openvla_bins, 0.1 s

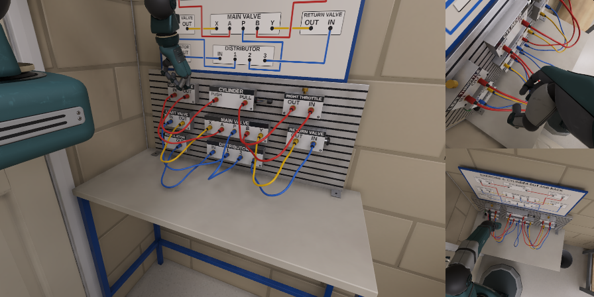R -166 -212 785, -47 44 77, 72 69 4, 12, tips 17 28 106, 17 66 108, 6 43 74. Camera 466, 2 -92 -39

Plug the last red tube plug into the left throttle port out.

124 130 118 128 118 119 33 128 128 128 128 128 128 128 128 128
